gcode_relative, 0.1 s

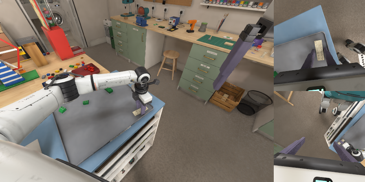R 410 -163 1188, 0 0 -100, 0 100 0, 128. L 519 139 820, 0 0 -100, -63 -78 0, 40. Base. Head 20 45. Camera 146 28 1369, 66 24 -71, 34 -94 0

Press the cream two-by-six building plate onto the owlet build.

G4 P0
